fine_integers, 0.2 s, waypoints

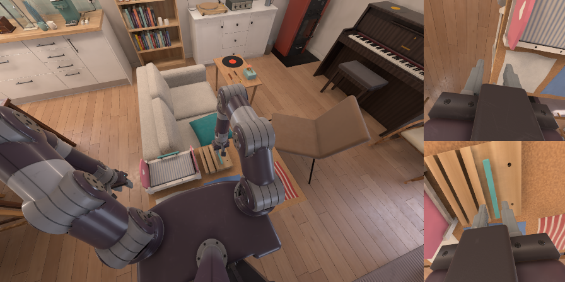R 401 -199 116, -1 0 -100, 0 -100 0, 28. L 301 323 236, -1 -1 -100, 0 -100 1, 39. Base. Camera 8 -20 947, 50 -16 -85, -30 -95 0
40140,-19899,11601,-31376,-8,227,2795,30124,32289,23577,31320,9,-114,3913,0,0,0

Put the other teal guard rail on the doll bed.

40142,-19827,9320,-31402,-69,145,2795,30107,32307,23558,31318,6,-122,3913,0,16,1
